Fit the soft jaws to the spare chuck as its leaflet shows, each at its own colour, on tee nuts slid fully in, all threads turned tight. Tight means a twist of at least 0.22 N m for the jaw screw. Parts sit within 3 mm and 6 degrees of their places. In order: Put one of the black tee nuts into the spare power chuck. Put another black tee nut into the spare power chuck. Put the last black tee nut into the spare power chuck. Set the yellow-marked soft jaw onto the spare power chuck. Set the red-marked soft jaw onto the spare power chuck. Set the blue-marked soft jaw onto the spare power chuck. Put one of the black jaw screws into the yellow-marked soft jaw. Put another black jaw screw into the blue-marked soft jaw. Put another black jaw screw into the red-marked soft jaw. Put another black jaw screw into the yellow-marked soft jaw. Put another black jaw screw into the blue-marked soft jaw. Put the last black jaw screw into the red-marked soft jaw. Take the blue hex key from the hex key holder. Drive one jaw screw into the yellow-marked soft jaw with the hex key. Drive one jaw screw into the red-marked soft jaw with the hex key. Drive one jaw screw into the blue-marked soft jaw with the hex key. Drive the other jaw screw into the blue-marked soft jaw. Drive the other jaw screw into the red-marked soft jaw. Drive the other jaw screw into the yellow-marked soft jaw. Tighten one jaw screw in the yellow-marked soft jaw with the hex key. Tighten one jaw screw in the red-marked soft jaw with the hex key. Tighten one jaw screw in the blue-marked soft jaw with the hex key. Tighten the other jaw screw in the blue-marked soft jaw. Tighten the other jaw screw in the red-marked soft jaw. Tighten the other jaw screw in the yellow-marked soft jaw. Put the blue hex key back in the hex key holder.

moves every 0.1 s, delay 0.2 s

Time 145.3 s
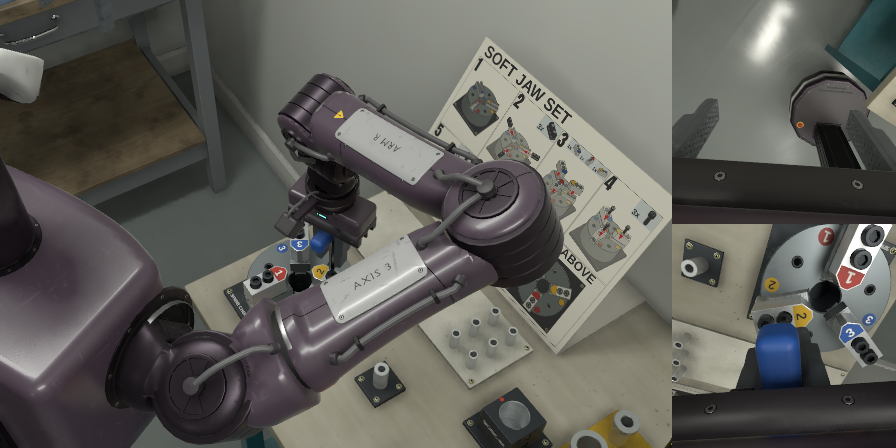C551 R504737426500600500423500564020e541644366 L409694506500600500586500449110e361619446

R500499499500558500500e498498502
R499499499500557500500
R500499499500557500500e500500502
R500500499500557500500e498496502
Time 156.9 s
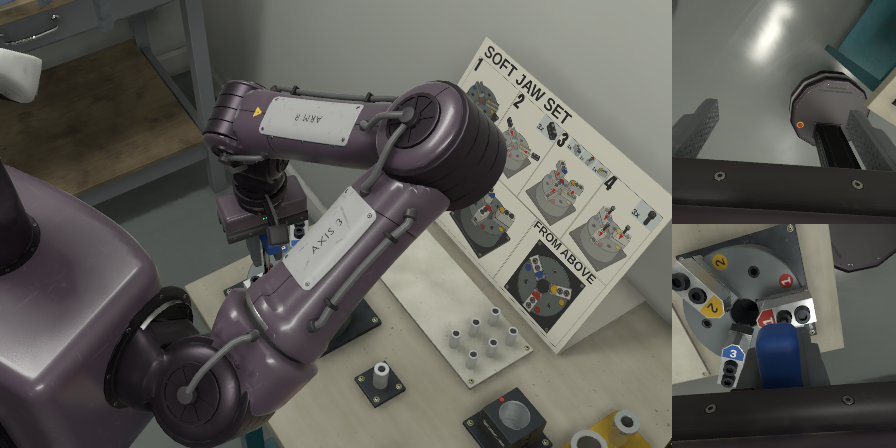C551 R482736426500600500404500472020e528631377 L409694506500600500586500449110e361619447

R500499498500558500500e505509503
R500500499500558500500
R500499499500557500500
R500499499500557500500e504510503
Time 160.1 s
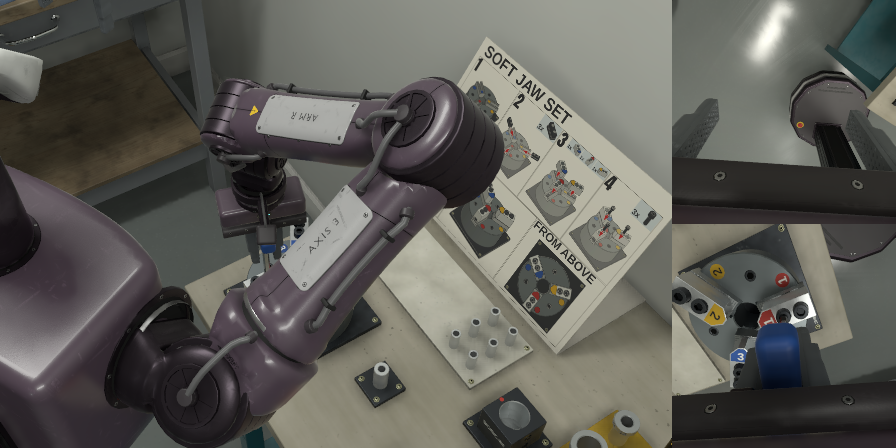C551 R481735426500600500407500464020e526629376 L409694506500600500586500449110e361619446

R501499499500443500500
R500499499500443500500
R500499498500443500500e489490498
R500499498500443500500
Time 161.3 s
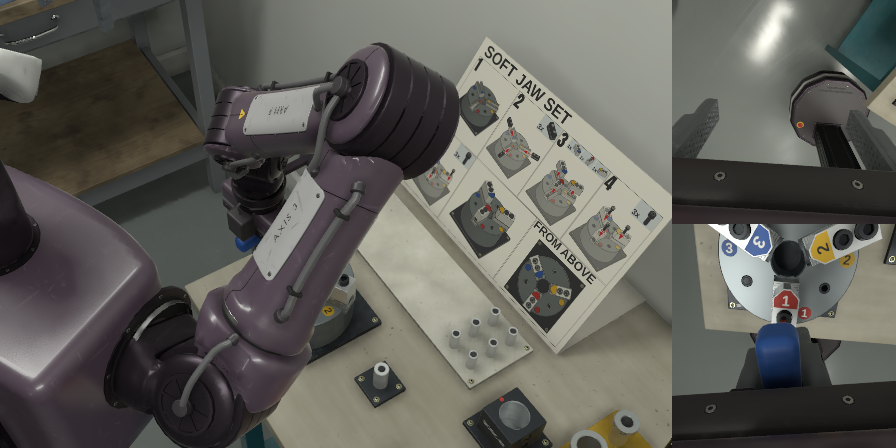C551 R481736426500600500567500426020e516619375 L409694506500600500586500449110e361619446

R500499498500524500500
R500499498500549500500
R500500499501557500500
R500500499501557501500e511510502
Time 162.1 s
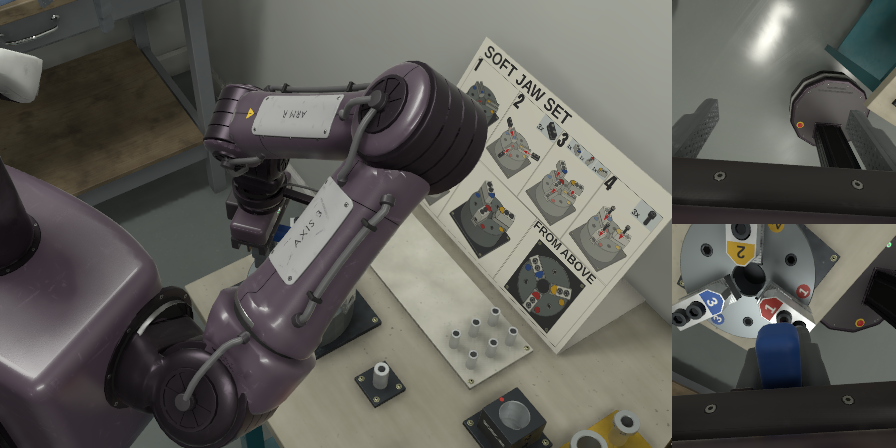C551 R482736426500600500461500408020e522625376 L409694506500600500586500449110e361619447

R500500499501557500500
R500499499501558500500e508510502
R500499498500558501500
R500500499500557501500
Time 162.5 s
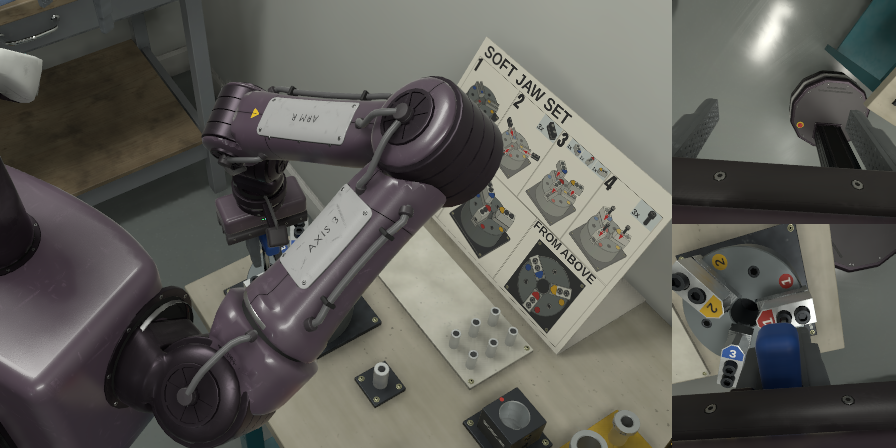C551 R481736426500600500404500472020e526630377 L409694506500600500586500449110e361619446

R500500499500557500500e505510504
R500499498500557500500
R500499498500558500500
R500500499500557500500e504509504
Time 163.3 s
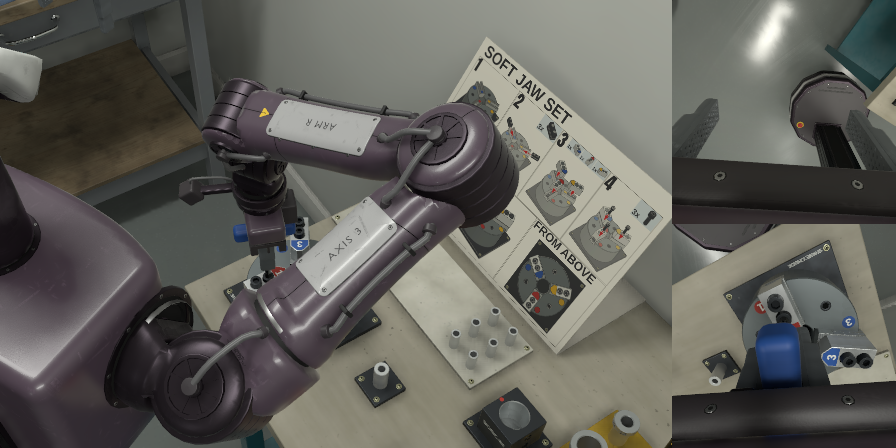C551 R481736426500600500491500600020e532639379 L409694506500600500586500449110e361619447

R500499499500557501500e503507501
R500499499500557500500e498497501
R500500498500557500500e498498501
R500499498500553500500
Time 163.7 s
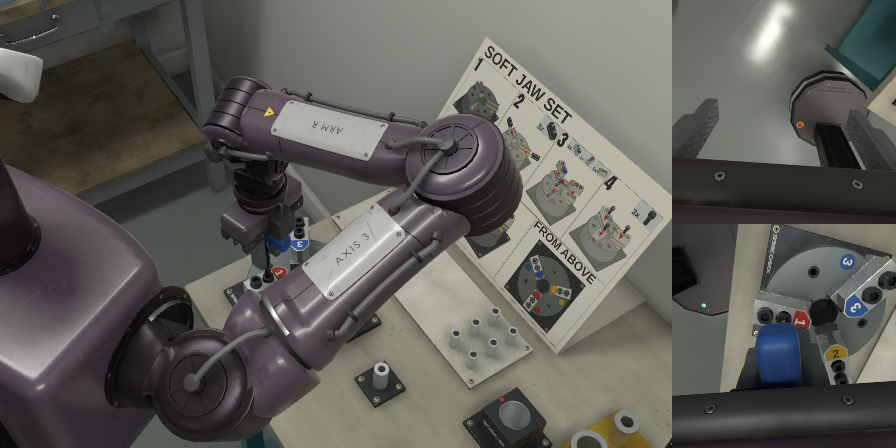C551 R482736426500600500572500570020e534643379 L409694506500600500586500449110e361619446

R500496499500532500500
R500494499500505500500
R500495498500475500500e497493498
R500498498500453500500e496491498
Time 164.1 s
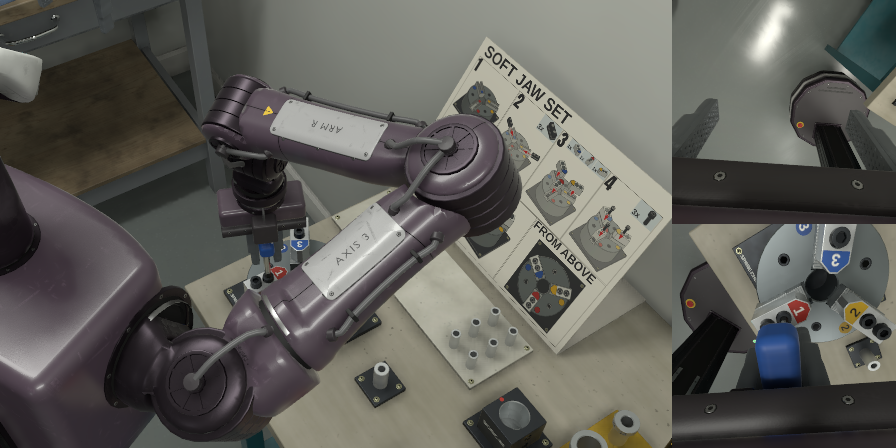C551 R482736426500600500599500517020e534643379 L409694506500600500586500449110e361619446

R499499498501445500500
R499499498500444500500e495491499
R501499499500443500500
R501499499500443500500
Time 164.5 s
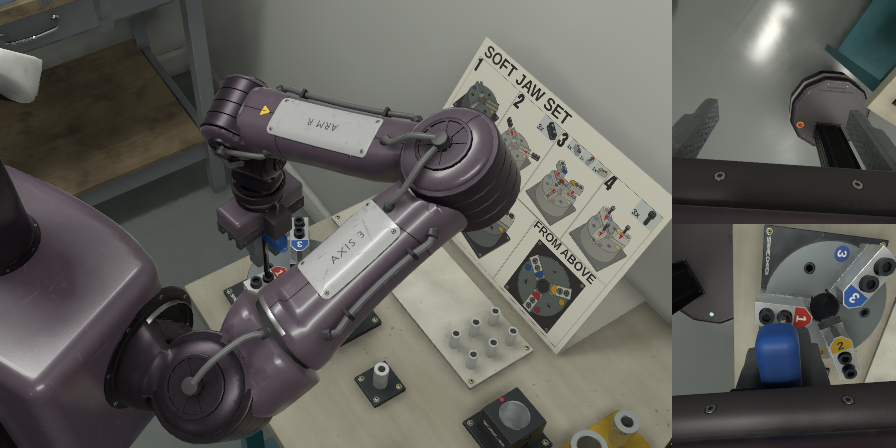C551 R481735426500600500565500576020e533640378 L409694506500600500586500449110e361619446

R500499499501443500500
R500499498501443500500
R500499498500443500500
R500499498500443500500e493490500
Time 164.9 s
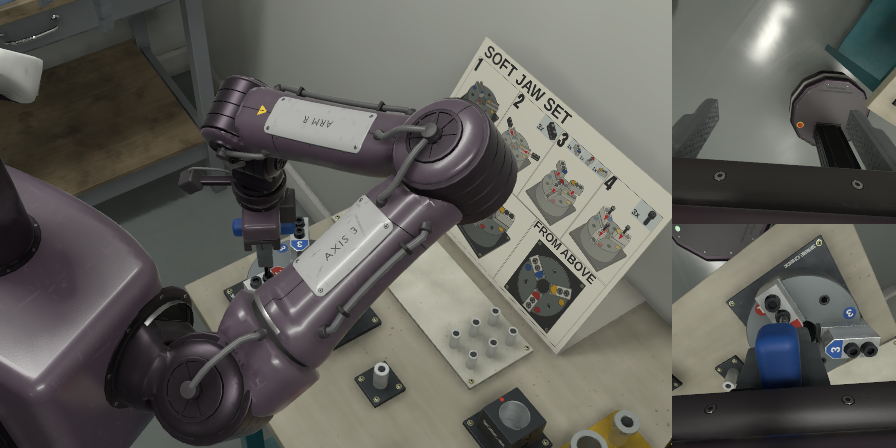C551 R481735426500600500483500598020e531636378 L409694506500600500586500449110e361619446

R500500498500443499500
R500499499501443500500
R500499498500443500500e493490498
R501499498500443500500
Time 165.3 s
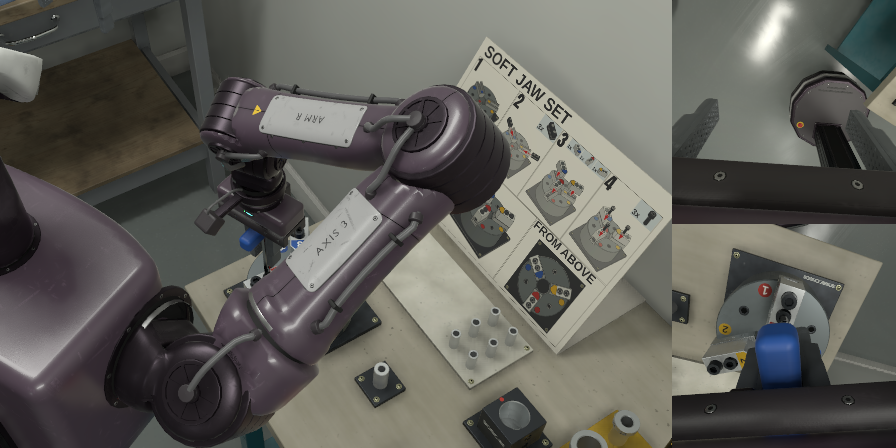C551 R481735426500600500413500549020e529632377 L409694506500600500586500449110e361619447

R500499498500443500500e491490498
R500499499500443500500
R500499499500443500500
R501499499500443500500e490489499
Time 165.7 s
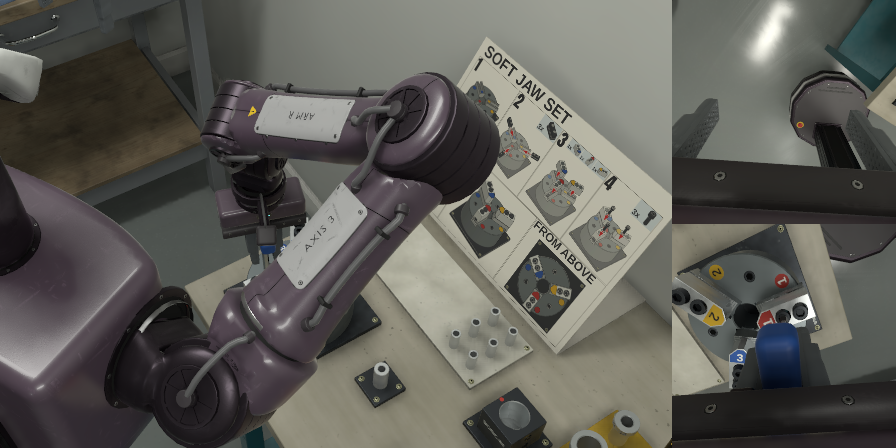C551 R481735426500600500407500464020e525628376 L409694506500600500586500448110e361619447

R501499499500443500500
R500499499500443500500
R500500498500443500500e488490498
R500499498500443500500
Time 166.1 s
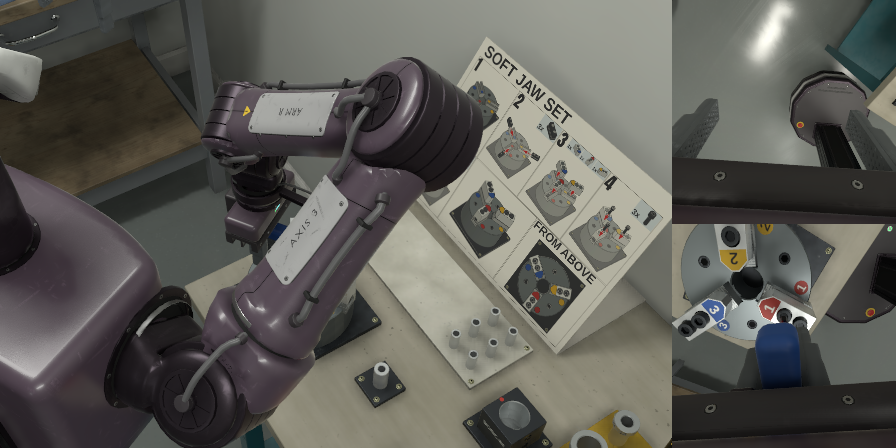C551 R481735426500600500468500405020e521623375 L409694506500600500586500449110e361619446

R500499499500443500500
R500500499500447500500
R501502498500468500500
R501504498500489500500
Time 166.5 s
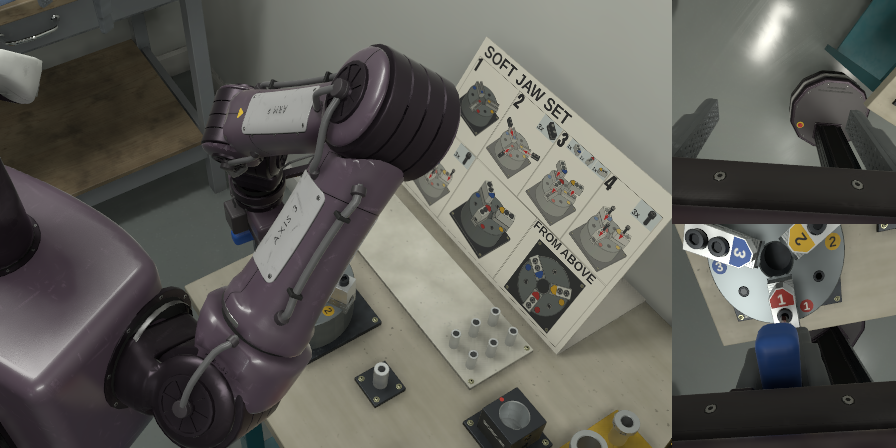C551 R481735426500600500552500415020e516619374 L409694506500600500586500449110e361619446

R500503499
R500501499e498499503
hold
hold
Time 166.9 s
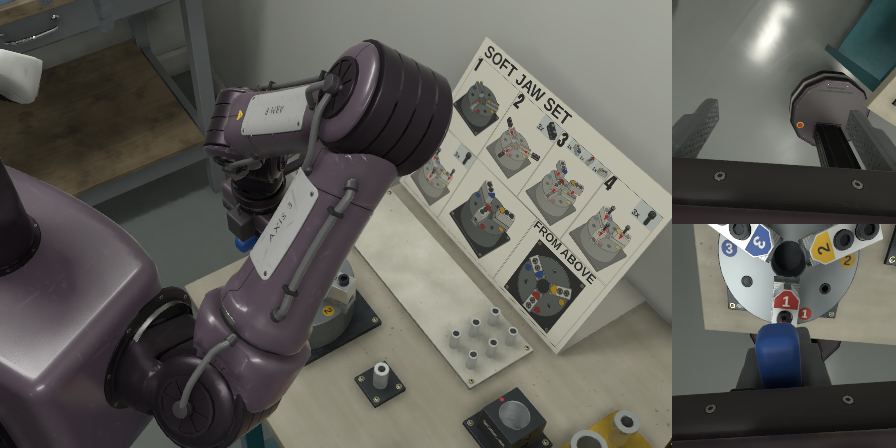C551 R481736426500600500568500426020e514618375 L409694506500600500586500449110e361619446

R500499498500524501500
R500499498500549501500
R501500499500557500500e512511503
R501500499500557500500
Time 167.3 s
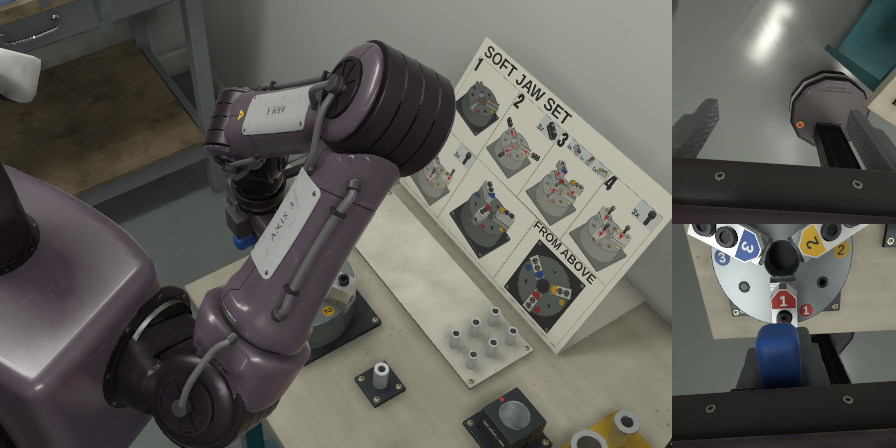C551 R481736426500600500546500411020e515618375 L409694506500600500586500449110e361619447

R500499498501557500500
R500499498501557500500e511510503
R500500499500557500500
R500500499500558500500
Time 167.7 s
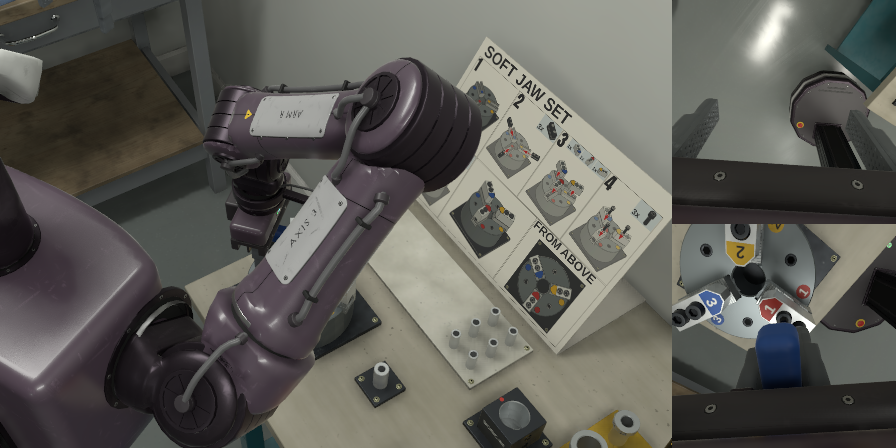C551 R481736426500600500461500408020e521624376 L409694506500600500586500449110e361619446

R500499498500557501500e509511501
R500499498501557501500
R500499498500558500500
R500500499500558500500
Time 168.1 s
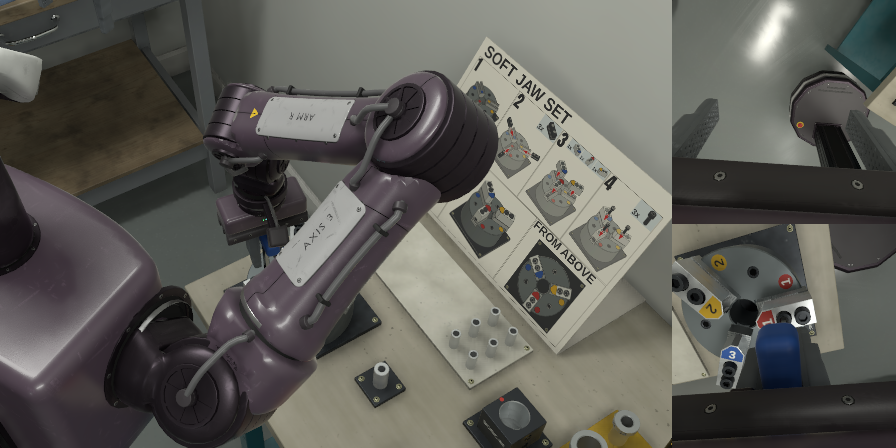C551 R482736426499600500404500472020e525628377 L409694506500600500586500449110e361619447

R500500499500557500500e506510504
R500499499500557500500
R500499499500557500500
R500499499500557500500e505510503
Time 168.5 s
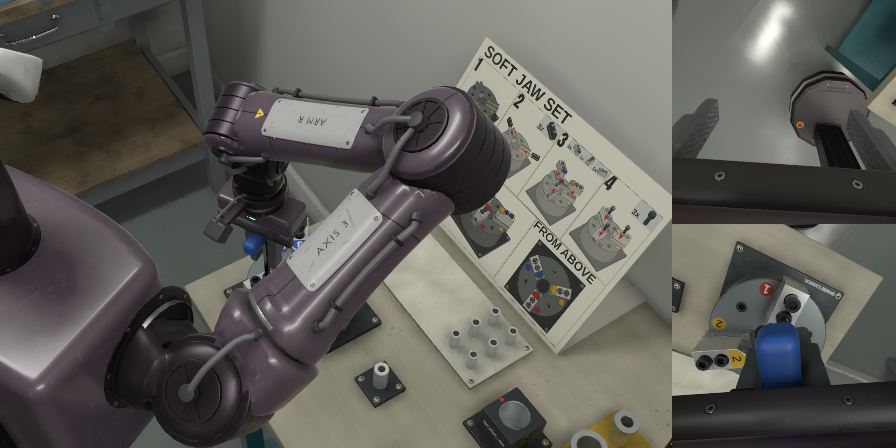C551 R481737426500600500417500557020e529633377 L409694506500600500586500449110e361619446

R500500498500558500500
R500500498500558500500e505510502
R500499499500557500500
R500499499500557501500e504509502
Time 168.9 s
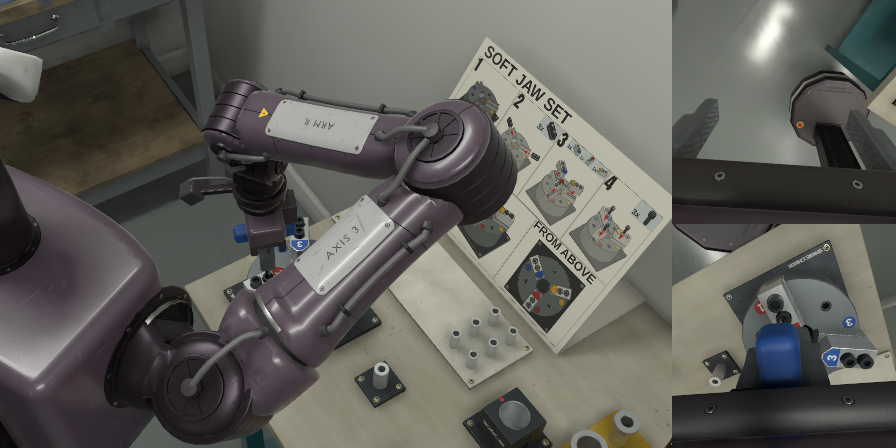C551 R481737426500600500492500600020e532638378 L409694506500600500586500449110e361619447

R500499499500557501500
R500500499500558500500
R500500499500557500500e499501502
R500499498500553500500e497495500
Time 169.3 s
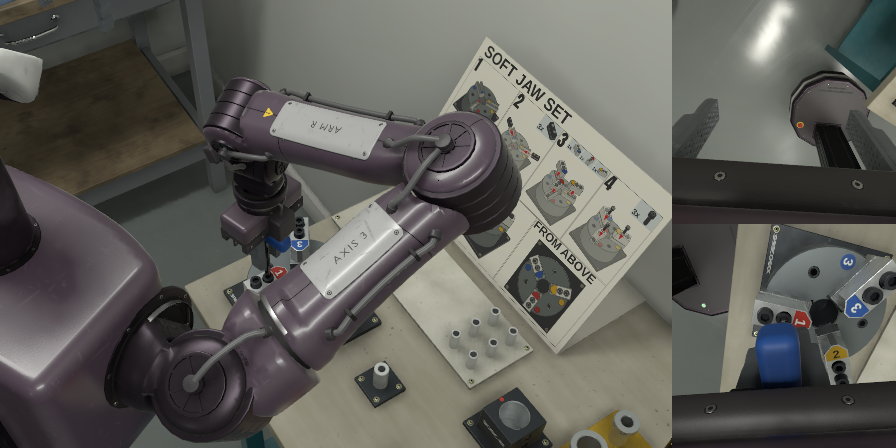C551 R482737426500600500572500570020e534642379 L409694506500600500586500449110e361619446

R500496498500532500500
R500493499500505500500
R500492499501476500500
R500493498501455500500e495489496
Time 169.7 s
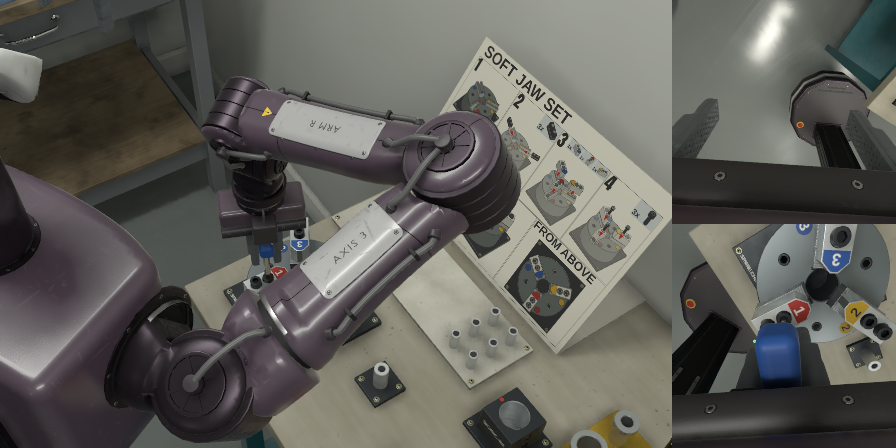C551 R481736426500600500599500517020e534642379 L409694506500600500586500449110e361619446

R500494499500447500500e494487497
R501494501500445500500e493488498
R503496503500445500500e494492500
R504498506500445500500e496497502
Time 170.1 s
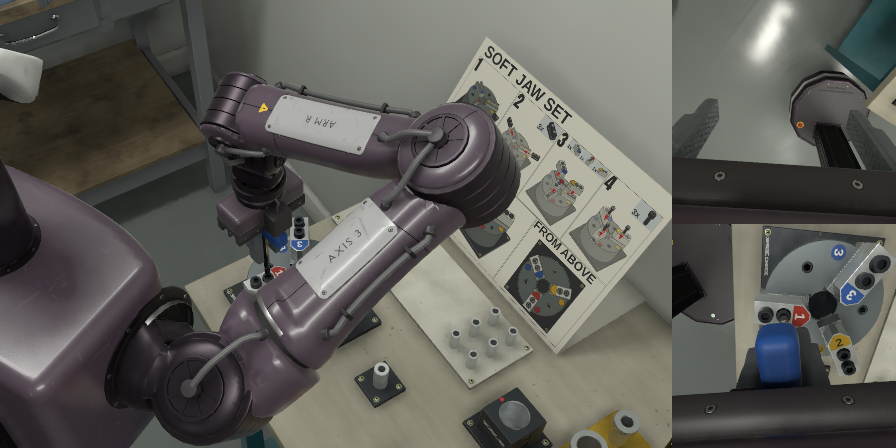C551 R481733426500600500566500575020e532638377 L409694506500600500586500449110e361619446

R505499508500445500500e495496503
R506499510501445500500e493493502
R507499512501445500500e491492503
R508499513501444499500e490492505
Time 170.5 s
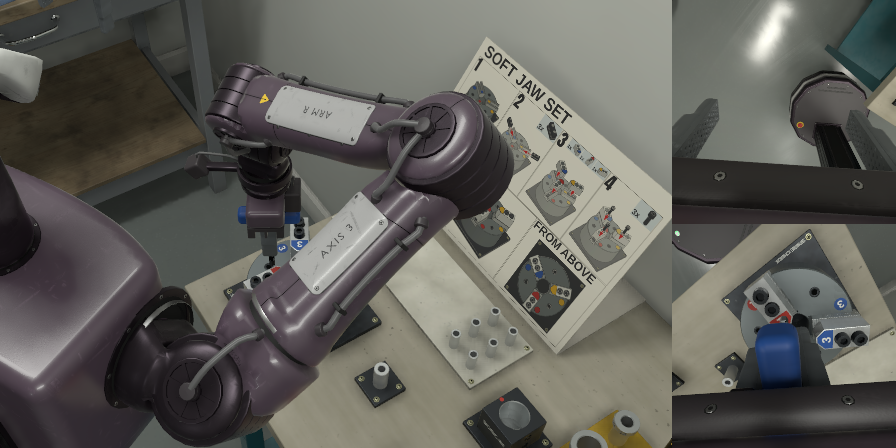C551 R483732430499600500488500599020e530634377 L409694506500600500586500449110e361619447

R508499513501444499500e489491505
R508499514500445500500e488491505
R509499514500445500500e487491505
R509499513501445500500e486491505
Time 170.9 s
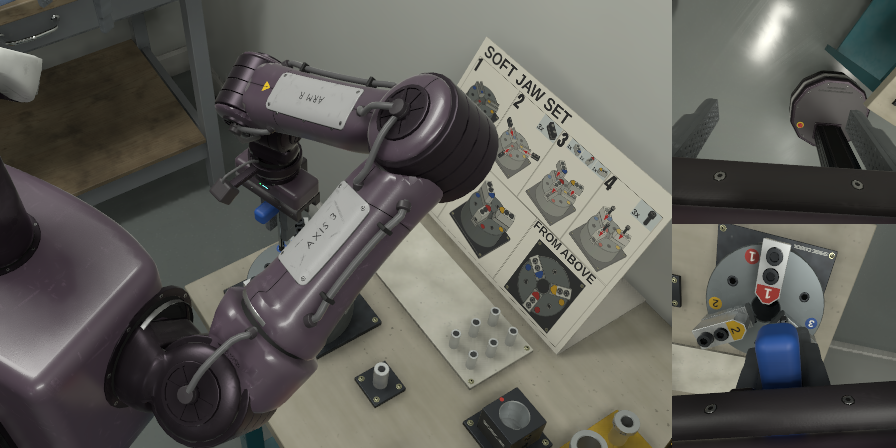C551 R487732436500600500417500556020e526630379 L409694506500600500586500449110e361619446

R508499512501445500500e486491505
R507499511500445500500e487494506
R505499509500444500500e496503507
R504499507501444500500e504509506
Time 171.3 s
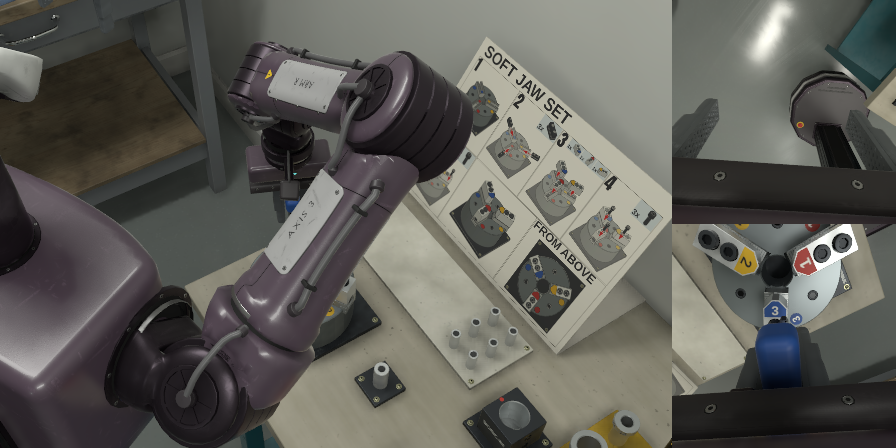C551 R490732443500600500403500475020e520626380 L409694506500600500586500449110e361619446

R504499504501445500500e504507505
R503499501500445500500e500503504
R501500499500445500500e499503504
R500501499500444499500
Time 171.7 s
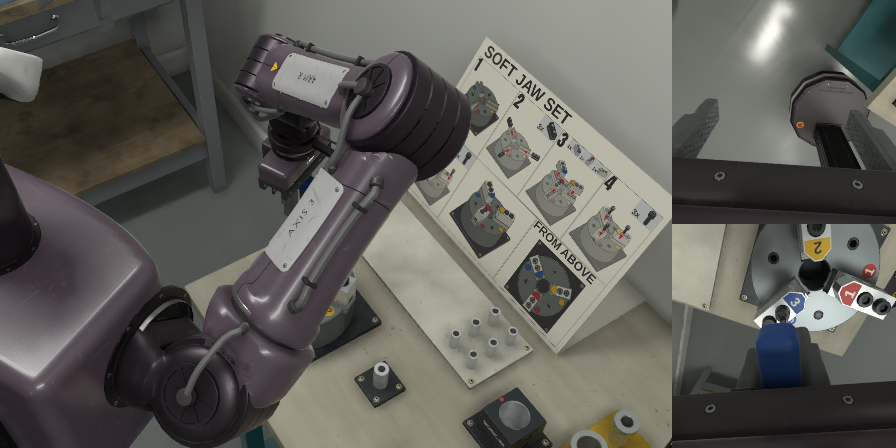C551 R492732446500600501456500410020e520627382 L409694506500600500586500449110e361619446

R500501499500444499500
R499500498500449500500
R500500498500469500500
R501499498500489500500
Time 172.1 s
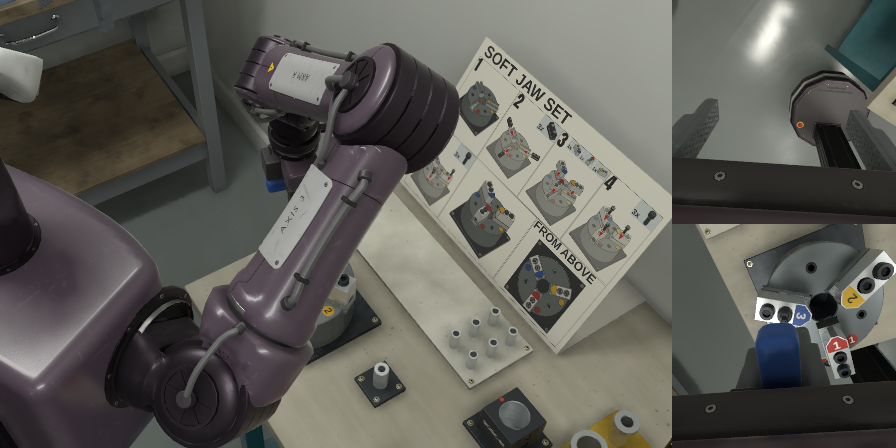C551 R492733446500600500538500408020e517625383 L409694506500600500586500449110e361619446

hold
hold
R501501499
R501502499
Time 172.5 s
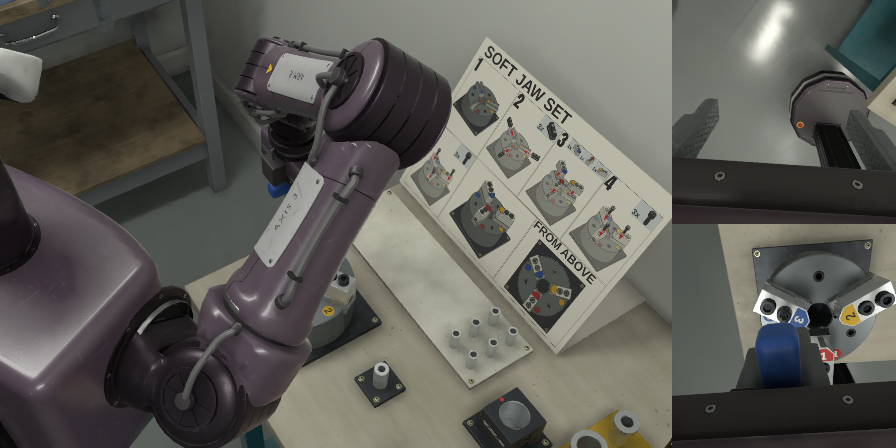C551 R492733446500600500555500416020e515624382 L409694506500600500586500449110e361619446

R501504498
R500505498
R500504498
hold
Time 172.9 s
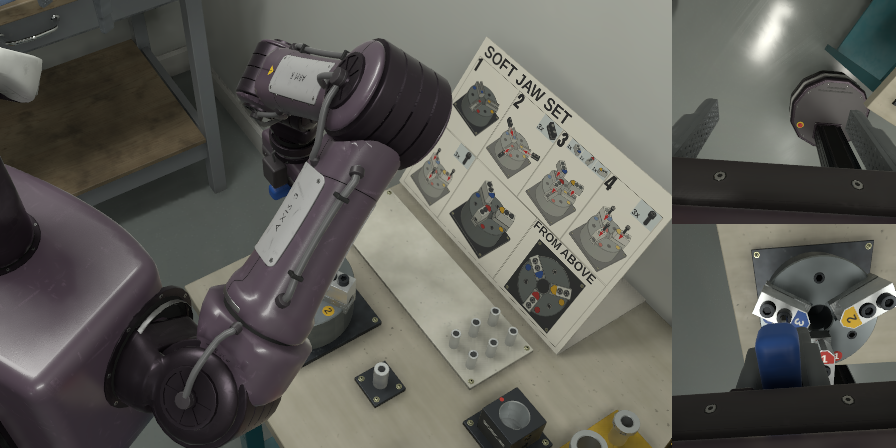C551 R492735446500600500555500416020e515625383 L409694506500600500586500449110e361619446

hold
hold
R500499498500525500500
R500499498500549500500
R501499498500556501500
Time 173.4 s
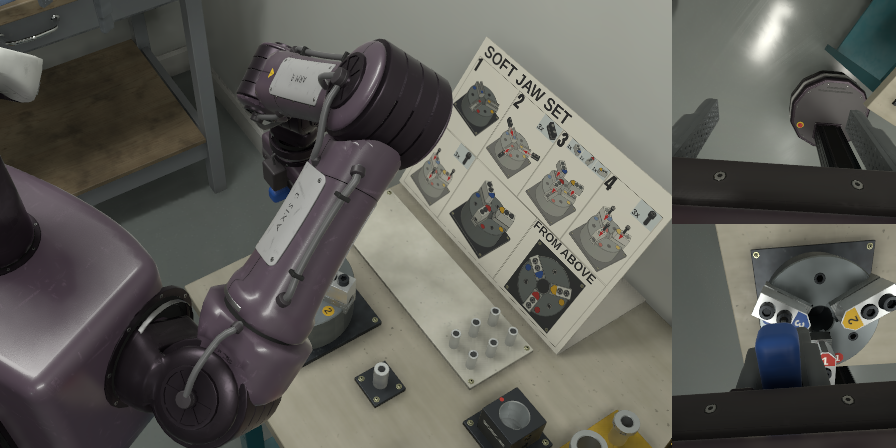C551 R492736446500600500555500416020e516625384 L409694506500600500586500449110e361619446

R501499498500557501500
R500499498500558500500
R500499498500557500500
R500499498500557500500
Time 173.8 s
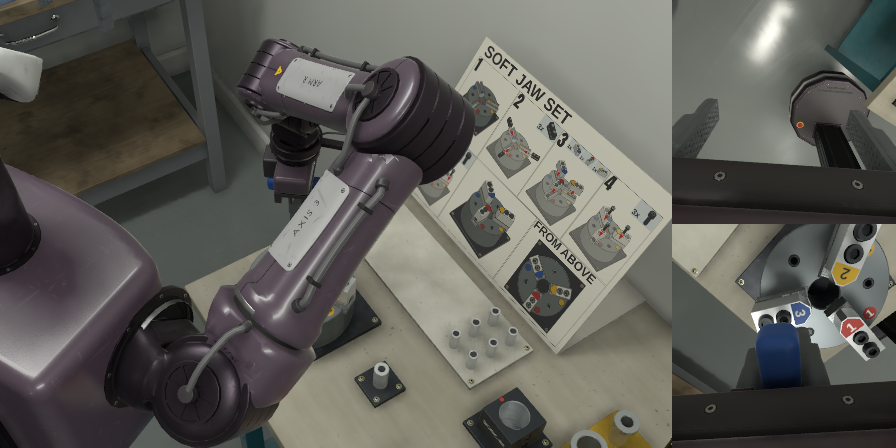C551 R492736446499600500477500403020e522631384 L409694506500600500586500449110e361619446

R500499498500557500500
R500499498500557500500e506512503
R500499498500558500500
R500499498500558500500
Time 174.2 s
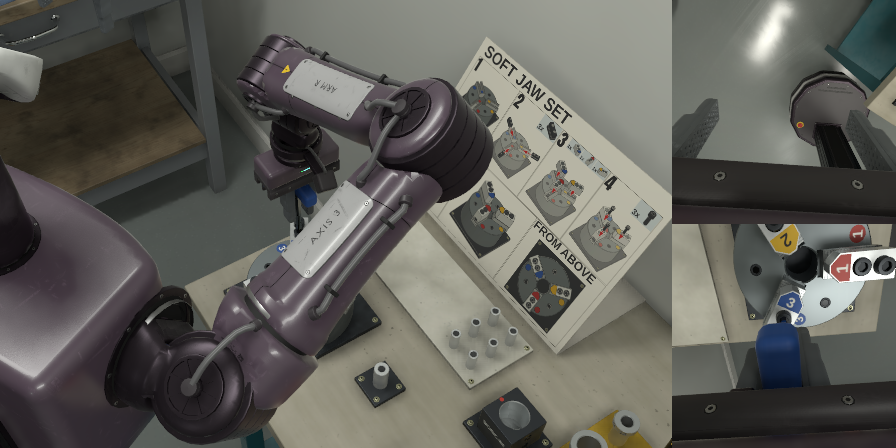C551 R492736446500600500410500456020e527638384 L409694506500600500586500449110e361619446

R500500499500557500500
R500500499500557500500e501505503
R500499498500558500500e498499502
R500499498500558500500e500503502
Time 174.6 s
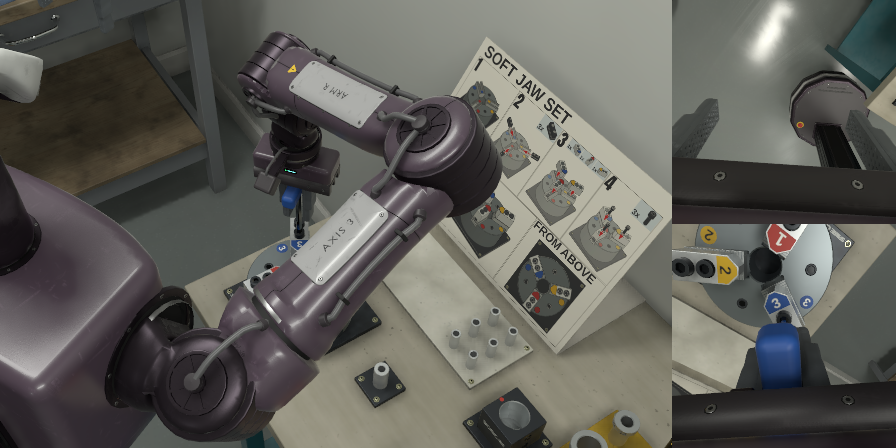C551 R492736446500600500409500542020e530643385 L409694506500600500586500449110e361619446

R500499498500557500500e499501502
R500499498500557500500e498501503
R500499498500557500500e498499502
R500499499500558501500e499502502
